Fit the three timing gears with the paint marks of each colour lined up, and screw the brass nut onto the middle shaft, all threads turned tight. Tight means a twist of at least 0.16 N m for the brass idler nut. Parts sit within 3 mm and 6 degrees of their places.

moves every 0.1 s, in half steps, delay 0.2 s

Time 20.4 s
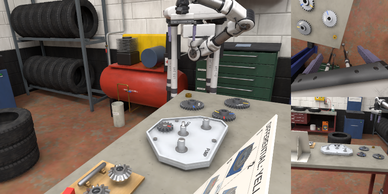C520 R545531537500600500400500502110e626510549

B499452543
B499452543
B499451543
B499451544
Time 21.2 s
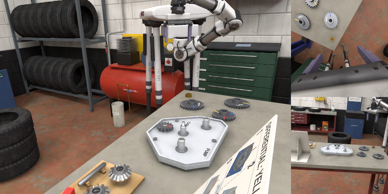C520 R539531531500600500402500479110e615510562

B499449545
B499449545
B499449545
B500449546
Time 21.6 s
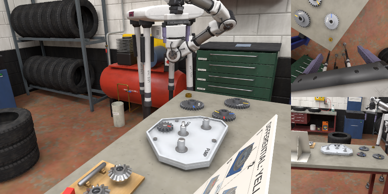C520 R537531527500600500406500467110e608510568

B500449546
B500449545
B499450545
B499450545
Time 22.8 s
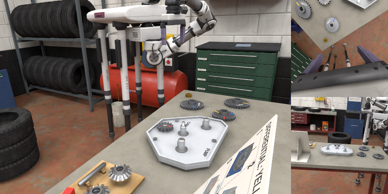C520 R533531515500600500424500435110e585510578

B499455540
B499456539
B499457538
B499459537
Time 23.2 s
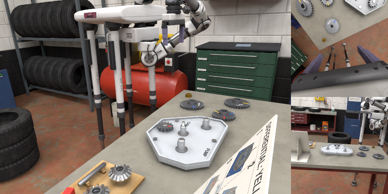C520 R532531511500600500432500427110e577510580

B499460536
B499460536
B500461535
B500463533
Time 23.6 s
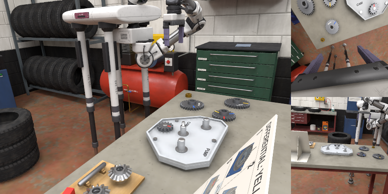C520 R533531507500600500440500420110e570510581

B499464532
B499465531
B499467530
B499469528
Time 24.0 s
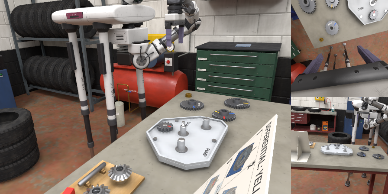C520 R533531503500600500448500414110e563510580

B499470527
B499471526
B499472525
B499474523
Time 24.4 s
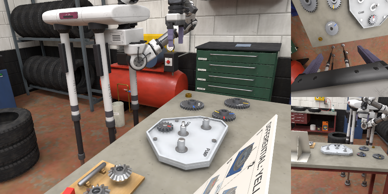C520 R534531501500600500454500411110e558510580

B499476521
B499478520
B499479519
B499480518
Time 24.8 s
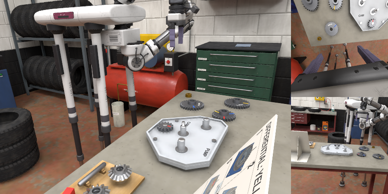C520 R534531499500600500460500408110e554510579

B500482516
B500484514
B500486512
B499488511
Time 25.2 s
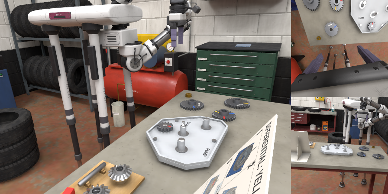C520 R535531497500600500464500407110e551510578

B499489510
B499491508
B500493506
B500495504
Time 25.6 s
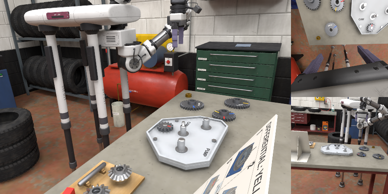C520 R535531497500600500467500406110e549510578

B500497503
hold
hold
hold
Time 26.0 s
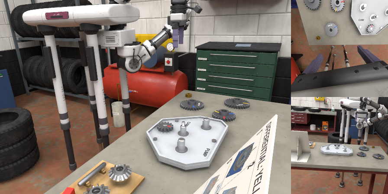C520 R536531496500600500468500405110e548510577

hold
R517502491500492500500
R539504479500482500496
R565512462500466500500
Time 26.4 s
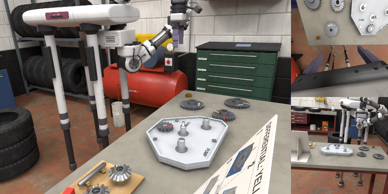C520 R538532495500600500471500404110e548510577

R585522453500454500487e509498467
R596540447500444500500e516506463
R598556447499440499489e525522458
R593574450499438499500e527528462
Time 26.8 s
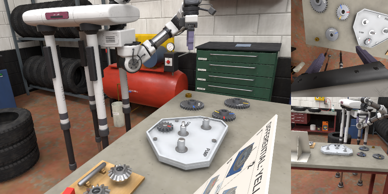C520 R554537486499600500503500400090e550509571

R585586453499438499491e524530465
R576596459500438500500e533548468
R568604462500438500491e536560470
R558614467499438499500e532558478
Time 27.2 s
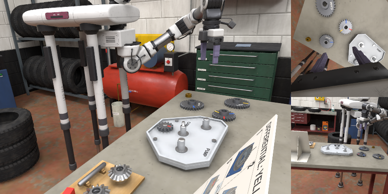C520 R569552478499600500540501408080e555516563

R548618471500440497492
R539620479499442499500
R530620482499448499500
R521606489499462499500
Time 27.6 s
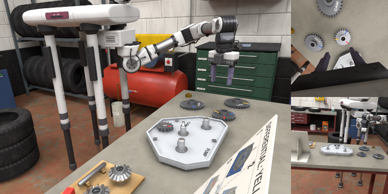C520 R580575472500600500574501433063e561526559

R511586494500478500500
R504558496
R500536497
R500518500499500499500
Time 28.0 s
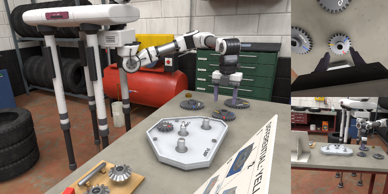C520 R583593470500600501585501448063e563534558

R500510503
hold
hold
hold
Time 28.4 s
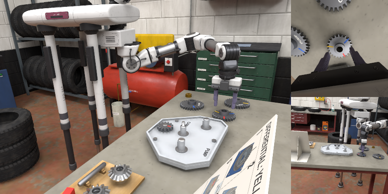C520 R583596470500600500585500448063e564535558

R503522500
R504542501500500500460
R503546500500500500460
R501532501500500500460
R500516500
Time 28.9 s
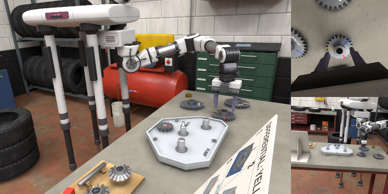C520 R583601471500600500585500448063e564538558

R500506500500500500460
R500502500500500500460
R500500500500500500490
R500500500500500500490
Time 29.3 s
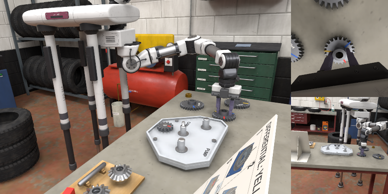C520 R583604471500600500585500448038e565539558

R500500500500500500490
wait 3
R500480500
R497458497500502500500
R481430482500514500500
R460414466500528500500
R440416450500554500500
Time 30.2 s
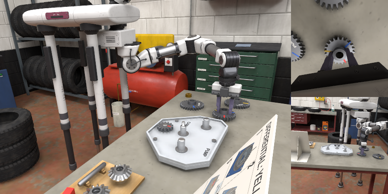C520 R582598470500600500583500445038e564536558

R430428443499576499500
R423444436500590500500
R420452434500596500500
R415458430500598500500
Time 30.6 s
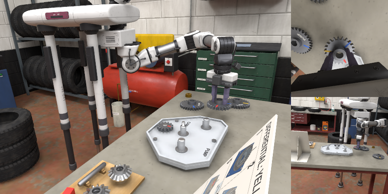C520 R571585460500600500556500417038e563531548

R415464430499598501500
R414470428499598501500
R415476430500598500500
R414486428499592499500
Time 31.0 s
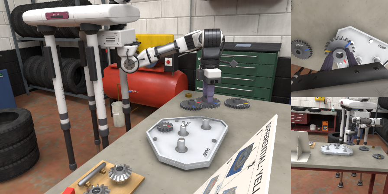C520 R554578446500600500491500400038e561532533

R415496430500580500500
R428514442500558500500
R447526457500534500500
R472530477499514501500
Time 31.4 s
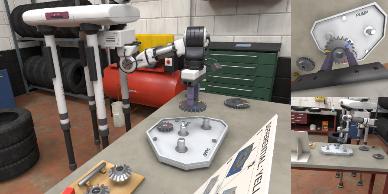C520 R537577432500600501435500424038e556534516

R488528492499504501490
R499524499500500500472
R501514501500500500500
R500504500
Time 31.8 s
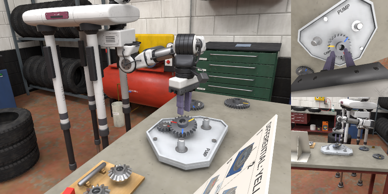C520 R531583427500600500428500431028e555537513

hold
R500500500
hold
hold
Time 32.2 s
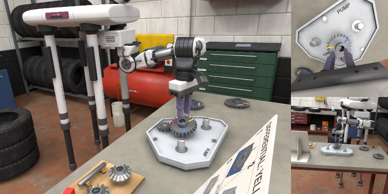C520 R531583427500600500428500431027e555537513

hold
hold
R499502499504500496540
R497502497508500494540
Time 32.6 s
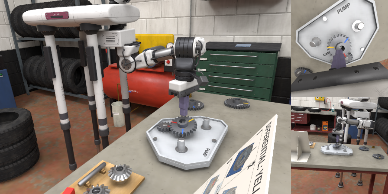C520 R532583427500600500428500431000e556537513

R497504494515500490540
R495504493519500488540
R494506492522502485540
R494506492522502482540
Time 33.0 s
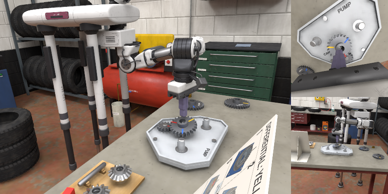C520 R531584427505600507428509431005e552535507

R495504493521500484537
R497506494517500488500
R500514500510500493500
R503522506e499498499
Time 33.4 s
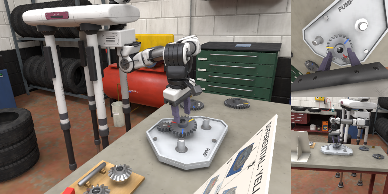C520 R530585425515596522430526434062e545534498

R505526507e502490507
R503522506500500500460e500488506
R503518506500500500460e503496506
R503514503499500501460e504502504
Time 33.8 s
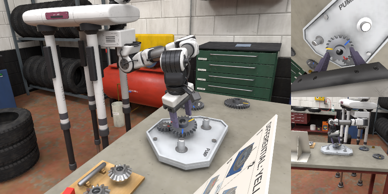C520 R531589426518595525430530435063e545533498

R503510503
R501504501500500500460
R500500500500500500460
R500498500500500500490
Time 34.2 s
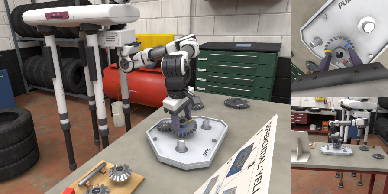C520 R531592427517595524430529435041e545533499

R500498500500500500490
R500498500500500500490
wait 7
R500496500
hold
hold
R500496500499500501500
R500494500494500503500
R501492501492500506500
